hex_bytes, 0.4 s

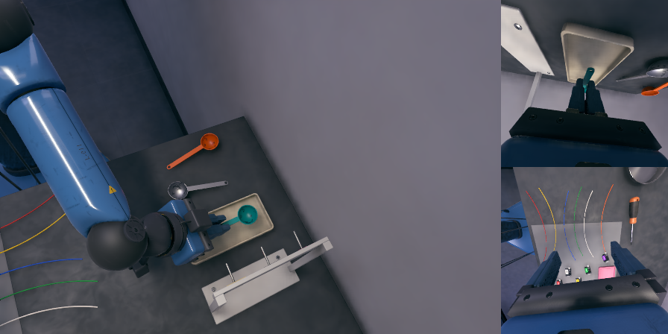R -349 436 17, 18 98 -3, 57 -13 -81, 94. L 33 628 174, 63 71 31, -46 1 89, 9. Base. Camera 682, 13 89 43, 99 -15 0

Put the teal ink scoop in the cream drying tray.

8008008008008008000008D47F789F7ED78F7EEFFE800800800
